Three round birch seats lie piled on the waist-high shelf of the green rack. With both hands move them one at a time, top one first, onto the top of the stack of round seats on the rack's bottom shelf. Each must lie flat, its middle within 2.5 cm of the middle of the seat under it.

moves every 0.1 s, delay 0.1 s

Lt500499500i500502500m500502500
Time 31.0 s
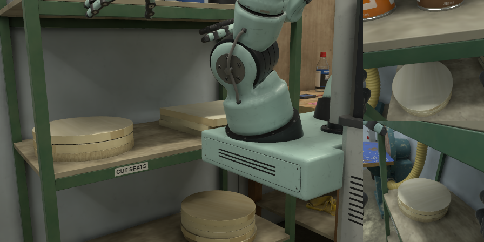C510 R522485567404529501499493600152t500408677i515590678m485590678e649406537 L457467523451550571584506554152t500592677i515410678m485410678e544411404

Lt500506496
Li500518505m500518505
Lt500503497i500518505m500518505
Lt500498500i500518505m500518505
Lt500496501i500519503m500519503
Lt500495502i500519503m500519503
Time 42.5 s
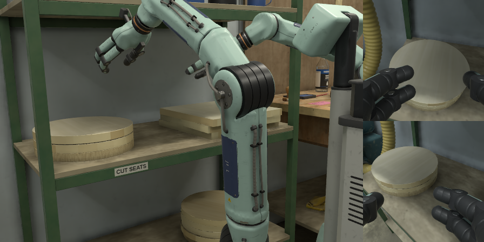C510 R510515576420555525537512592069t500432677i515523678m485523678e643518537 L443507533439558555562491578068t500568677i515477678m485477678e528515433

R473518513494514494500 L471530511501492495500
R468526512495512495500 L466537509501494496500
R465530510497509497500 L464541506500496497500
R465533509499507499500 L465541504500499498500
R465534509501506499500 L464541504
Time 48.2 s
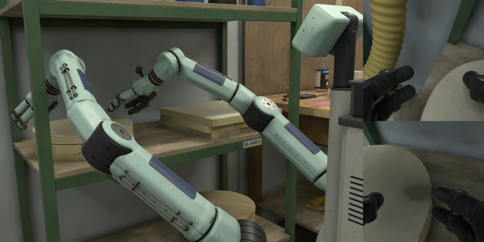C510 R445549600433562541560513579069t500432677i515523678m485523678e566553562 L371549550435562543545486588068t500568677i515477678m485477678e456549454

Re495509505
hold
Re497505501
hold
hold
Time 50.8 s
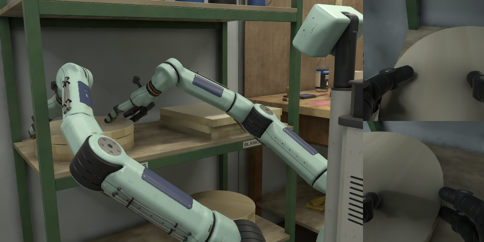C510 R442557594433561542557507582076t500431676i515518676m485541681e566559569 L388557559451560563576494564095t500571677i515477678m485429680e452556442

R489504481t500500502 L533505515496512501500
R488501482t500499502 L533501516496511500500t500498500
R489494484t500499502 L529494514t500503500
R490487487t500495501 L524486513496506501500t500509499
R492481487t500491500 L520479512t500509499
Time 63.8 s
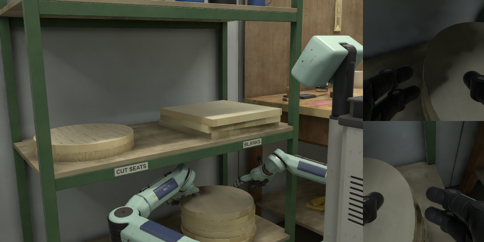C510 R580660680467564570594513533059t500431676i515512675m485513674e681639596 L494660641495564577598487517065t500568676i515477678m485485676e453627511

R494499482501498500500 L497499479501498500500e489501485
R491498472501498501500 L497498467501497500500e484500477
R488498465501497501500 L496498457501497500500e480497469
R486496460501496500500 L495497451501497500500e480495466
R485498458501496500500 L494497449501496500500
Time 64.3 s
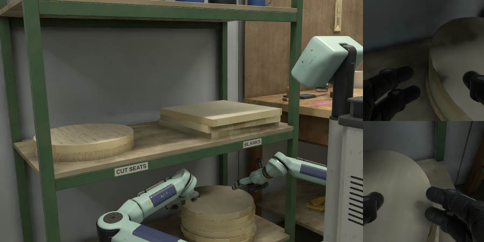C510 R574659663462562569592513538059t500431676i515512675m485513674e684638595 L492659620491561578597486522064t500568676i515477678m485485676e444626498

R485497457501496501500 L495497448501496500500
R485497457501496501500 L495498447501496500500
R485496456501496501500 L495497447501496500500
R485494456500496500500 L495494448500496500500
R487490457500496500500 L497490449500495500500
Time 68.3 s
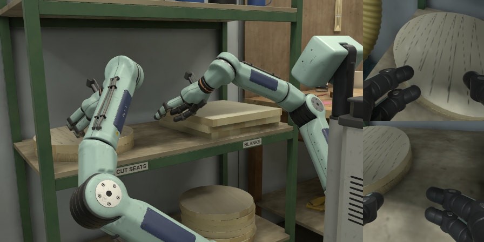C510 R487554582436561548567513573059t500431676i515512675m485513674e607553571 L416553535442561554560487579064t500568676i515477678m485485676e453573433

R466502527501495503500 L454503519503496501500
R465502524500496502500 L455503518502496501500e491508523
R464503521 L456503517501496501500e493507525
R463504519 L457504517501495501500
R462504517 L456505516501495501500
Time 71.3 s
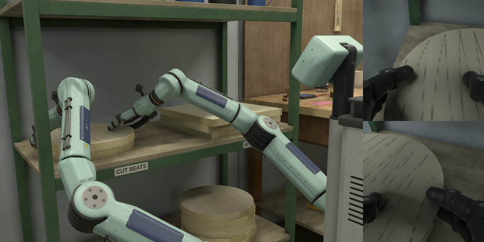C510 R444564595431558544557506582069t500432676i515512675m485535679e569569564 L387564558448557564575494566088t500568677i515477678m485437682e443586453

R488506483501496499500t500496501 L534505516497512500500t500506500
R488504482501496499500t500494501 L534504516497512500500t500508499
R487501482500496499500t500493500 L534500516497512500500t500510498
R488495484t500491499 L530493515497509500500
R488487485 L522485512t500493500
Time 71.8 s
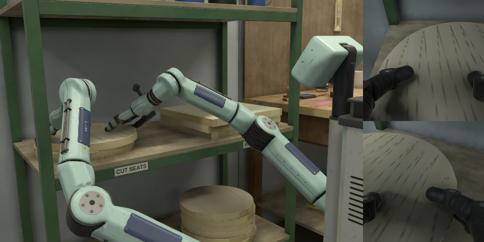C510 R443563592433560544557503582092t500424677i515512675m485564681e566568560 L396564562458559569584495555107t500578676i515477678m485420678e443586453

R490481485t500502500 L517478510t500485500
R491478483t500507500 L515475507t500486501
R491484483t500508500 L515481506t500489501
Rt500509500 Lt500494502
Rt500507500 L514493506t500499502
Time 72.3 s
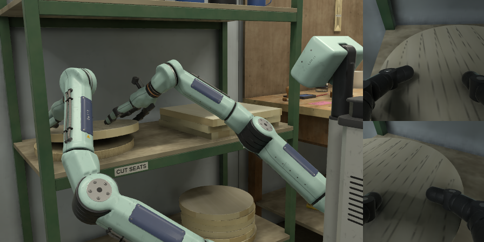C510 R442557592433560543557504582086t500431677i515512675m485567680e561567551 L396558561459559569584495554094t500565677i515477678m485420679e446581456

Rt500503501 Lt500503502
Rt500498501 Lt500507500
R495496485t500493501 L519493509
R502493484501494501500t500491500 L526490508
R511489483501493501500t500489499 L536486505t500499498e504493500
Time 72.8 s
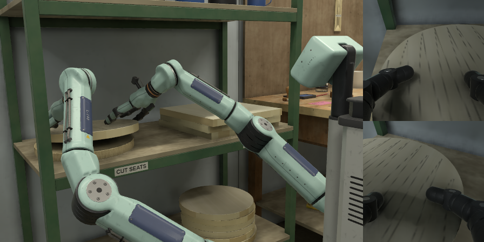C510 R444557592432560543556504582090t500428678i515512675m485568680e563566554 L397558561458559569584495555099t500571678i515477678m485422679e446580455

R521484481501492501500t500491498 L547481501500502502500t500499497e506490496
R529482479501492501500t500502499 L556479499499502502500e510485492
R536480479501491501500t500510499e540487524 L564476497t500500498e513480492
R539478479502490500500t500513499e541488520 L567475496499503502500t500501500e515478493
R539478479502490500500t500514499 L567476496499502502500t500501502e517477495
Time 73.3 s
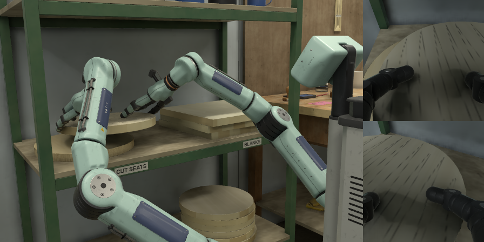C510 R463549590430559540552502586089t500430676i515512675m485570680e584559567 L418550557456559568583496556099t500571675i515477678m485422679e450574450

R540478478501491500500t500509501 L567477495t500498502e518476496
R542480476501492500500t500502503 L567479493499503502500t500497503e519476496
R543482473t500501503 L567481491t500497503e519477496
R543484471t500499502 L568484489498505502500e519478496
R544487468501496499500t500493501 L567487488t500500501e519479496
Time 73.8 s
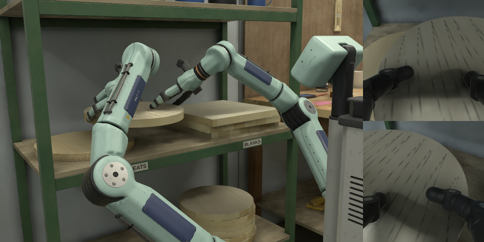C510 R488542585429559538548503587084t500436678i515512675m485573680e608553571 L446541551456559568582496557097t500569678i515477678m485421679e458565445

R544490466501497499500 L566490486497505502500t500503500e518482495
R543492463501498499500 L565493484497506502500
R543495462501500499500 L563496483497507502500
R542496462501500499500e536490485 L562497482497507501500
R542497462502500498500t500502498e534492486 L561497481497507502500
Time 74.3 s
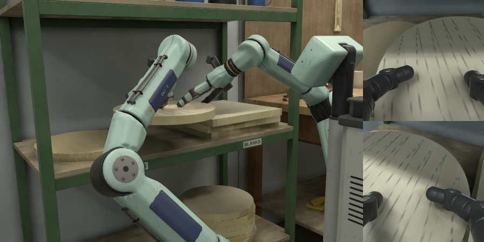C510 R514540573432561541554504584093t500429679i515512675m485577679e631548567 L472540541459560569584496554099t500571679i515477678m485420679e464559441

R542497463502500498500t500502496e531494486 L561498481497508502500
R543497463501501498500t500499495e529495486 L561498481498508502500
R543497465501502498500t500499497e526497487 L560498482497507502500
R543497465501502499500t500497499 L560498481497507502500
R542497464502501499500t500500503 L560499480497507502500
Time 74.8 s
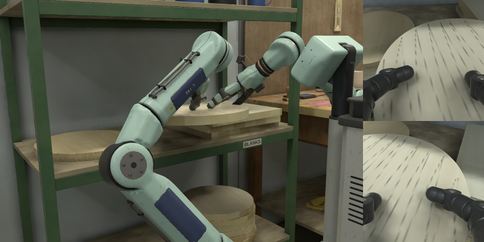C510 R542541559438563547563504578095t500429674i515512675m485579678e648547562 L501540528465562570588496548100t500571679i515477678m485419678e469554439

R542497465502501498500t500502503 L558499481498507502500e518485512
R540498467501501498500t500502503 L556500482498507502500e515487517
R533503472501501498500t500502503 L549504485498507502500e514489516
R528507475502501499500t500500502e506502499 L543508487498506502500e512490512
R522516477502501498500e493505512 L536516490498507503500e506495514
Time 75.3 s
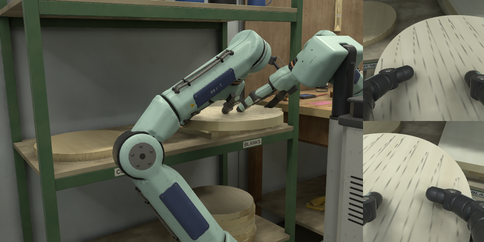C510 R564544548442564550568504573095t500429678i515512675m485581678e657550562 L522544519469564571590495544101t500571679i515477678m485418678e474550444

R517530480502501498500t500499500e480509525 L531530493498507503500
R508544484502501498500t500498498e475512529 L522544497498507503500
R500550489503501499500t500498497e477513526 L513551500
R494552492503500499500 L507553503499506503500
R492552493t500504500 L505554505499506503500
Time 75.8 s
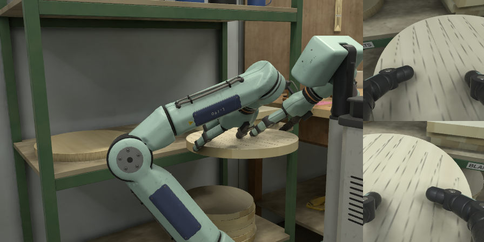C510 R569567544445565553572504569097t500428676i515512675m485582678e648558577 L527566516472564571592495540101t500571679i515477678m485418678e466557454

R492552494502499499500t500505502 L505554505499506503500
R492552494502499499500t500505503 L505553505499506503500
R489548499502499499500t500504503 L502549511499506503500e487521534
R482542511t500502502 L496542521e486524531
R474531524t500501501 L489531533
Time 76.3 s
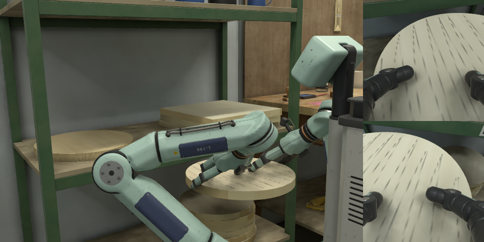C510 R567594546447565555574504567094t500430678i515512675m485581678e638567588 L524595520474564572593496537101t500572678i515477678m485418678e455570469

R468515535 L484515543
R465502542e504526519 L481502549
R463498545502496500500 L480498552499503503500
R464501545503496500500 L481501552500503503500
R468506545504496500500t500501497 L484506552
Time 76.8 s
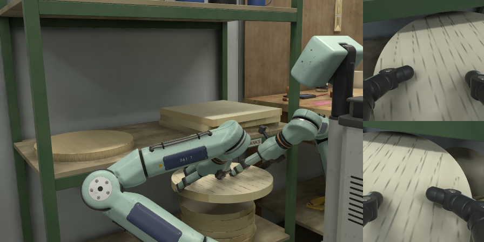C510 R553601569447566553573504568094t500430679i515512675m485581678e641583599 L510601542474566571593496537102t500572678i515477678m485418678e447584470

R473514543504495500500t500500495 L488514551502504504500e495519519
R480523540504494501500t500497494 L495523548502505504500e496522525
R487531535504494502500 L502532543502506504500e497524526
R493537530504494502500t500500501 L509538537502507504500e498525526
R496540526504493502500t500503503 L512542534503507504500e499527526
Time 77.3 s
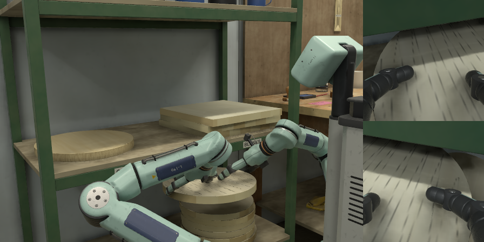C510 R547619592444564552570503572096t500428674i515512675m485580678e650606606 L504619565475564573594496535102t500572678i515477678m485418678e443597479

R498541524504493502500t500504504 L514543533503507504500e499527526
R499542525504493502500 L515543534503508503500e502524523
R499540526504493502500 L516541536502508503500e503516520
R500537528503494502500 L516536539502508503500
R501531531503495502500 L516530542503509503500
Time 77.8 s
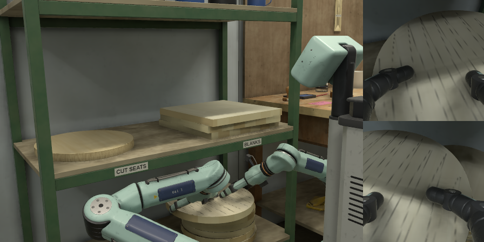C510 R550640607440561551566502575092t500431677i515512675m485580678e665636605 L507640579478561576595496531102t500573678i515477678m485418678e442609489

R501525534503495502500e518548487 L517525546503509503500t500495498e508517527
R501518535503496502500 L518518548502508503500t500496496e511508527
R502512536503497502500 L519511550502508503500t500498496e514507529
R502507535503498501500 L518504551503508503500t500498496
R501503535502498501500 L518500551503509503500t500499499
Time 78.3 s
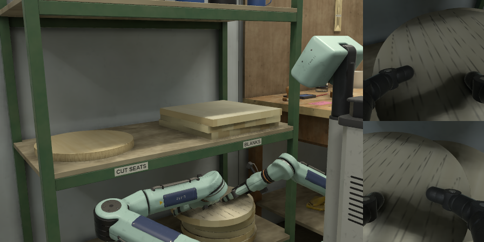C510 R555651629439559553566502575091t500432677i515512675m485577679e674654598 L510651602481560578597497525100t500571674i515477678m485419678e447617501

R501500535502498501500 L519497551t500498503e518501528
R501499535502499501500 L520497551502508502500e519497527
R500498534502499501500 L520496550502508502500
R499498534502499501500 L519496550503508502500
R500498534 L520496550503508502500e523497526
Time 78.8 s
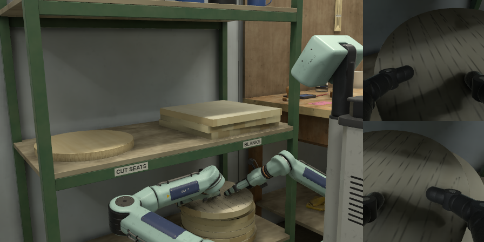C510 R561652651441559556570502571090t500432677i515512675m485576679e676657596 L513653626486559579598497519099t500571676i515477678m485421679e455619513

R499500531503498501500 L520498546t500498502e524494525
R496505524503498501500 L519502538503506502500
R493510514502498501500 L518507528502506502500t500498502
R491512503 L516510517502506502500
R489511496e493515498 L516509508
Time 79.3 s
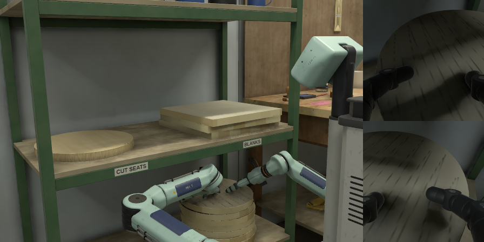C510 R564658665443558558572502569089t500432677i515512675m485574679e675662595 L515658642489559580599497516099t500572678i515477678m485423679e462621521

R487510492 L515510504t500496499
R487511492t500498500 L516510503t500496497
R487511492t500496500 L515510503t500496497
Rt500494500
Rt500494500 Lt500496501
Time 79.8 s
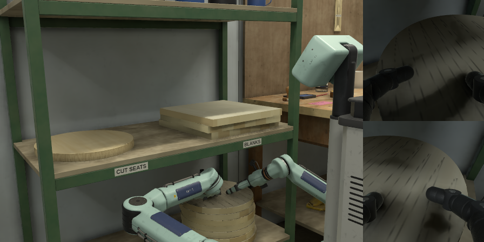C510 R565658666442556559572502569090t500430677i515512675m485572679e675665594 L515659642488556582599497517099t500572674i515477678m485423679e462623521

Rt500494500 L515509503t500496503
R485511492t500494500 L514509503
R488511496499498498500 L509509503
R492511502499500498500 L503509503
R495510506498503500500 L497509502499503500500
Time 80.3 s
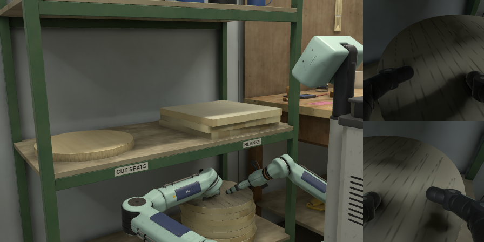C510 R566659667444556561574502567094t500421676i515512675m485563680e675665594 L514659641489556582599497516099t500575676i515477678m485429680e461623520

R498509509497506502500e497497503 L493508502499502499500
R499508510496507503500t500516500e501491503 L491507502500501497500
R501507510496507503500t500518501e503487503 L491507502500500496500t500492501
R502506510496507504500t500519500e504487502 L490506502500500495500t500492501
R504505511496507504500t500514500e502492501 L489505502500500495500t500494501
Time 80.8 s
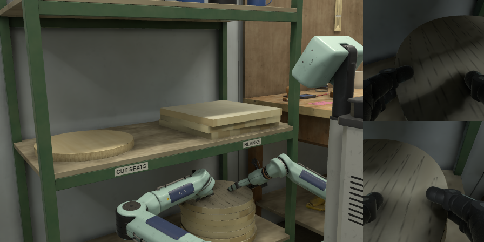C510 R570659673450557566582507556068t500436677i515512675m485539680e678659595 L506659641489557582598493518079t500568677i515477678m485456681e457626516

R505504511496507504500t500505501e502492501 L487504502500499495500t500498502
R506503511497508504500t500495501e503489501 L487503501500498495500t500504501
R510502512498509503500e507484500 L485502498
R514500512499509502500t500486499e509481499 L482500495501499498500t500501498
R514493510500507501500t500486498m500493498e507481500 L483493494t500501497m500509497
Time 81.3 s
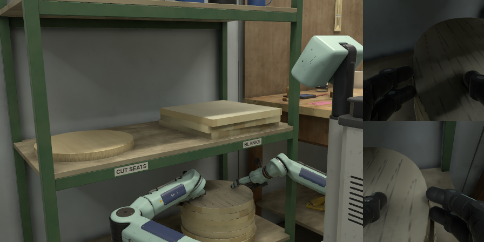C510 R575660679458557570589514543058t500433677i515512675m485515675e680651595 L498660640490557582597487521067t500570678i515477678m485483676e453628511

R511486507500505501500t500495499 L487486495500500499500t500500498
R506482503500503500500t500503500 L494482497t500499500
R502483501t500506501 L497482499
R501489500 L499489500
R500496500t500502500
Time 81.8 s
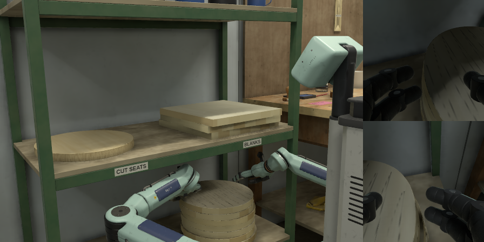C510 R579653681461557572591514538059t500430677i515512675m485512674e681644596 L495653638491557582597486521064t500569676i515477678m485487675e451624509

hold
Rt500501500
R500500500 L500500500
R499500496 L499500496
R496499489e505490498 L497499488501499500500
R491498479501500501500e507485497 L494498477e489501484
R486497469501499501500 L492498465501498500500
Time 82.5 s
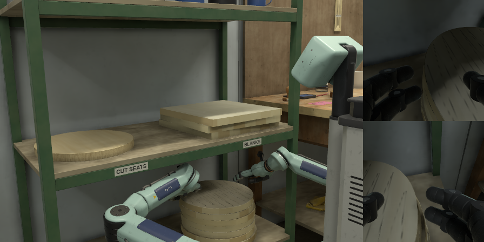C510 R578652678461557573591514538058t500432677i515512675m485512674e683641595 L494652635490556582597486521064t500568676i515477678m485487675e449624505

R483498461501499501500 L490498456502498500500
R482497456501499501500 L489497451502498500500
R481497454501498501500 L488497449501498500500
R480497454502498500500 L488497449501498500500
R480495455502498500500 L488496449501497501500
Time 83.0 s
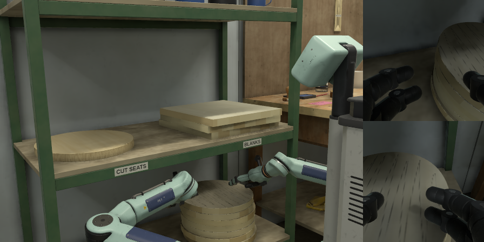C510 R569651657458554573590515541058t500432677i515512675m485512674e682636596 L489651611487554583596485524064t500568676i515477678m485487675e438622484

R482493454 L490494449501496501500
R485489454500498501500 L494489449500496500500
R487484455500497500500 L497484451500495500500
R491479456499496499500e489476505 L501478454499494500500
R495473458499496499500 L506473458498493500500
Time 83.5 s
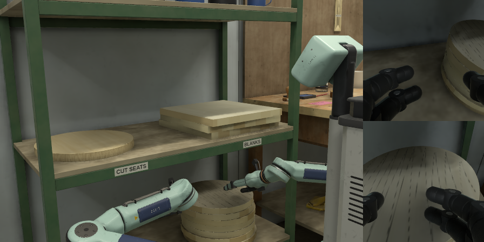C510 R561645633455552573588515544058t500432677i515512675m485512674e677625599 L485645584481552583594485531064t500568676i515477678m485487675e435614464

R498469461498496499500 L510468462498492500500
R501465463498495498500 L513465465497491500500
R502464464497495498500 L514464466497491499500
R503463465497495498500 L515463467497491499500
R501462466498495498500 L514463468497491499500
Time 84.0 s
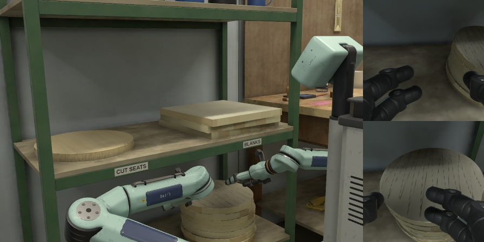C510 R561628612451555567585514551058t500432677i515512675m485512674e675610598 L491628565470555578588485545064t500568676i515477678m485487675e441592458

R500461465498495498500 L512461468497491500500e518462493
R495461464498496498500 L506461468497492499500e515470487
R490461464498497498500e474461498 L498461470497493499500
R483461466498499498500e464459499 L489462473497494499500
R477462468e459456496 L481463475497496499500
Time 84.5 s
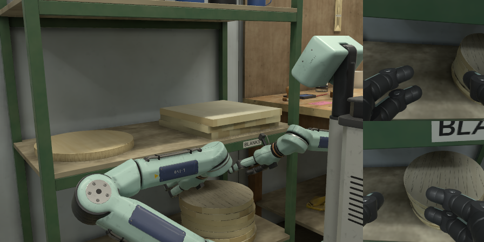C510 R559608594448558563582513556058t500432677i515512675m485512674e664591596 L493608548460558571581487557064t500568676i515477678m485487675e447579449

R472463469499501499500 L474464478498497499500
R469465470499502499500 L469465481499498500500
R467467472499503499500 L466466482499498500500
R466468473 L465467482499498500500
R467468473499502500500 L465468483
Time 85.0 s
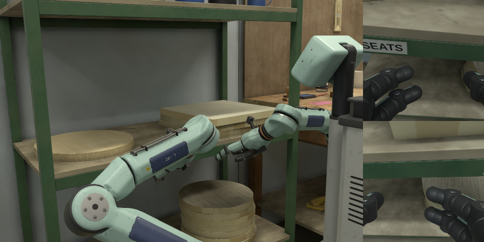C510 R543590578452561563584512552058t500432677i515512675m485512674e642566587 L478590537458561567579487561064t500568676i515477678m485487675e448581432

R468469474499502500500e464468474 L466469484499499500500
R470470475500502500500e466472473 L468470484499499500500
R472473478500502500500e473473470 L470472486
R473474478500502500500e481471464 L472474487500498501500
R475476480499501500500e486473462 L473477488
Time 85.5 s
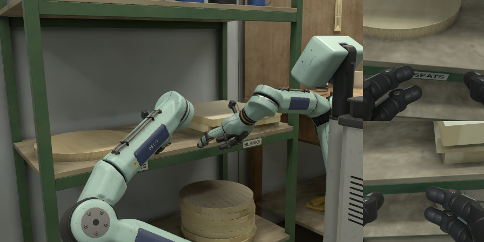C510 R526574564457562565587511548058t500432677i515512675m485512674e627549570 L460574528457562565578488562064t500568676i515477678m485487675e450582422

R476478483e487479467 L475478489
R476479485500500501500 L475479490499499500500
R473480490 L470479494500498500500
R467480497501498501500 L460480499501497501500
R463485510502496502500 L453485507503496502500
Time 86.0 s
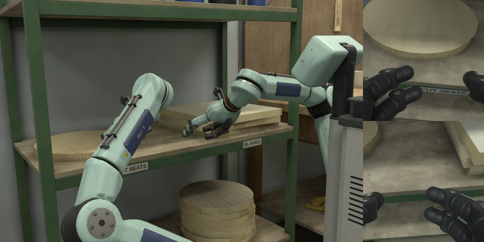C510 R514563557457562565588511547058t500432677i515512675m485512674e615543557 L446563524456563564576488564064t500568676i515477678m485487675e453579418

R464491522503494504500 L452491515504495503500e493505510
R466496531504492504500 L453496521505494503500e490507515
R467499535504492504500e489518526 L454499524505494503500e490508517
R467500535503492505500 L454500523505495503500
R466502535503493504500 L454501523504495503500
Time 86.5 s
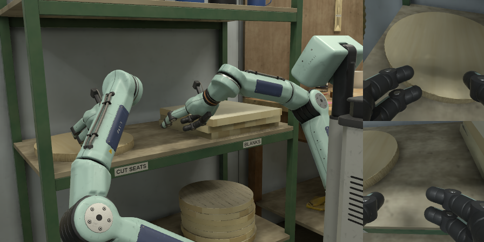C510 R493560572446556563581513558058t500432677i515512675m485512674e606549566 L418560534447556564570487570064t500568676i515477678m485487675e449582425

R465502532503494504500 L455502522504494502500
R464503529502494503500 L456503521503494502500
R464503528501495503500e477519515 L456503519503494502500e492506522
R463503527501496502500e474520512 L457503518502493502500e493506523
R462504525501497502500e471518507 L457504517502493501500
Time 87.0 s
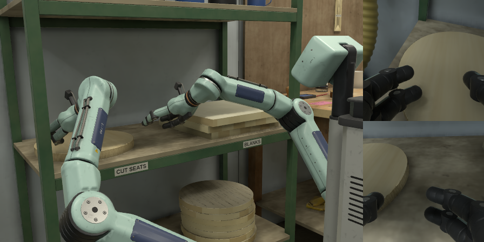C510 R476561585439553559575515564058t500432677i515512675m485512674e595558572 L397561543440553561564485576064t500568676i515477678m485487675e446584436

R462505523501497501500e470517502 L458505516501493501500
R462504521e469517498 L458505515501494501500
R463505521501498501500 L460504515501494501500
R468504518 L466503513500494501500
R476503514 L475502511500496501500
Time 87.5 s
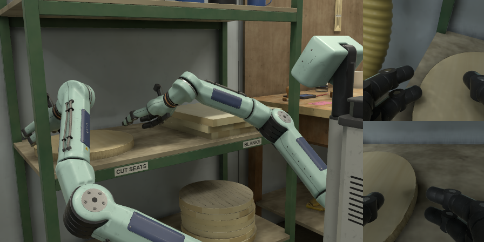C510 R456563597436552557572515567058t500432677i515512675m485512674e578566570 L374563550434552554555485582064t500568676i515477678m485487675e444584450

R486501508501499501500 L485501506501497501500
R494500504 L493501503
hold
hold
R500500499
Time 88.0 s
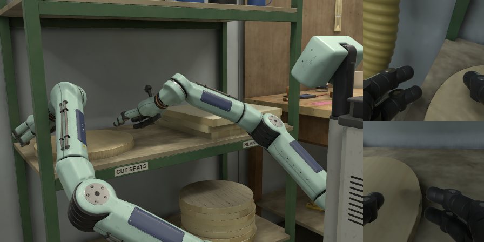C510 R451564600436551557572515568058t500432677i515512675m485512674e575568569 L369564552431551552552485584064t500568676i515477678m485487675e444584453

hold
R500500500
R500504500 L501504500
R500512500 L501511500
R499518500 L501518501500501500500
R497521500 L502522502e492516492
